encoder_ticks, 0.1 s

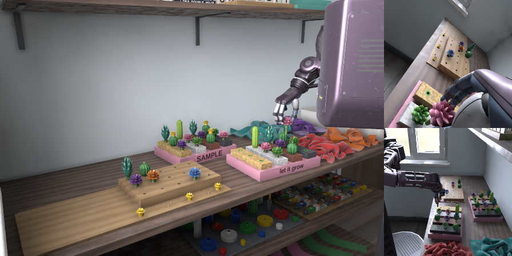R joints 95 136 -108 116 116 -60 -68, 172 -436 964, 1 1 -100, 81 59 1, 32, tips 12 16 104, 20 60 105, 5 61 105, -9 36 47, -18 35 43. Torso joints 714. Base. Camera 198 674 1227, 26 -93 -26, -96 -27 -2
3126,3595,817,3368,3362,1370,1278,32,12,16,104,20,60,105,5,61,105,-9,36,47,-18,35,43,714,0,0,2048

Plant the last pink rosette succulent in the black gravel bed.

3127,3628,823,3263,3407,1301,1153,17,12,31,101,19,54,104,5,53,103,-9,36,47,-18,34,43,714,0,0,2048
